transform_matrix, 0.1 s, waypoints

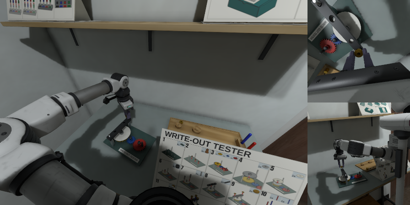R 662 245 1025, 0 0 -100, 70 72 1, 24. Base. Camera 255 15 1474, 77 14 -63, 17 -98 0
matrix: -0.717 0.697 0.005 0.662 0.697 0.717 0.002 0.245 -0.002 0.005 -1.000 1.025; gripper: 0.024
base: 0.000 0.000 0.000

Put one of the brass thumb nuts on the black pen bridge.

matrix: -0.710 0.704 -0.003 0.662 0.704 0.710 0.000 0.245 0.003 -0.002 -1.000 1.020; gripper: 0.000
base: 0.001 0.001 0.000
